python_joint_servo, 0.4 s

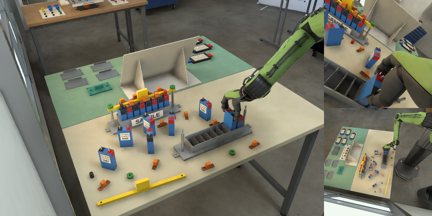R joints -48 58 116 -71 117, 217 -478 123, 1 -4 -100, 29 -96 4, 50, tips 14 12 124, 24 77 125, 6 78 125, -10 43 56. Torso joints 901. Base. Camera 605 429 879, -9 -79 -60, -99 14 -4
arm.servo_j([-0.842, 1.006, 2.020, -1.247, 2.034])
arm.gripper.move(0.050)
arm.move_thumb(0.014, 0.012, 0.124)
arm.move_index(0.024, 0.077, 0.125)
arm.move_middle(0.006, 0.078, 0.125)
arm.move_ring(-0.010, 0.043, 0.056)
torso.move(0.901)
base.move(0.000, 0.000, 0.000)

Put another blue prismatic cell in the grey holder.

arm.servo_j([-0.809, 0.962, 1.981, -1.227, 1.983])
arm.gripper.move(0.035)
arm.move_thumb(0.017, 0.046, 0.117)
arm.move_index(0.022, 0.060, 0.122)
arm.move_middle(0.006, 0.061, 0.120)
